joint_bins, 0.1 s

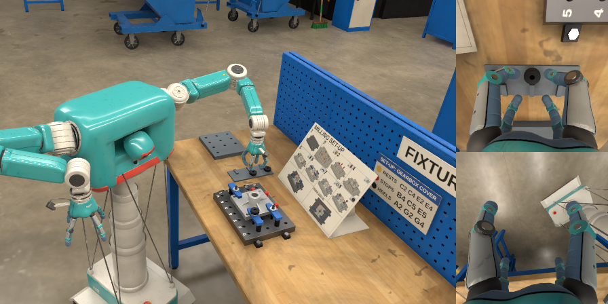R joints 123 101 -124 139 -79 73 133, 289 -360 166, -1 0 -100, -17 98 0, 126, tips 0 -73 123, 72 0 123, 0 72 123, -72 0 123. L joints 55 93 -70 115 -90 69 -36, 370 443 60, 1 -1 -100, 32 -95 1, 54, tips 0 34 123, 34 0 123, 0 -34 123, -34 0 123. Torso joints 449. Base. Camera 1200 -866 1079, -51 68 -53, 77 63 6

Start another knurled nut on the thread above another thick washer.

128 128 128 128 128 128 128 255 128 128 128 128 128 128 128 128 128 128 128 128 128 128 128 128 128 128 128 109 128 128 128 128 128 128 128 128 128 128 128 128 128 128 128 128
